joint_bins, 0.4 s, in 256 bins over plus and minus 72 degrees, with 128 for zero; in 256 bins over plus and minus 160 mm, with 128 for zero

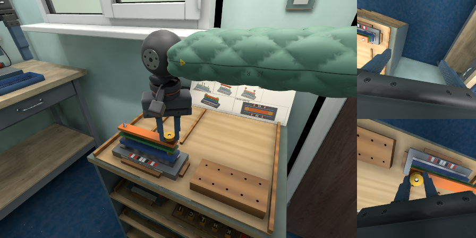R joints 110 32 -97 115 -74 86 -125, 640 -3 128, 0 0 -100, -45 89 0, 29. L joints -8 128 26 114 130 -87 34, 589 404 325, 0 0 -100, 0 100 0, 110. Torso joints 474. Base. Camera 309 -170 431, 76 32 -56, 37 -93 -3

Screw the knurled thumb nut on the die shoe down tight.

134 127 121 128 132 123 201 38 128 128 128 128 128 128 128 255 128 128 128 128
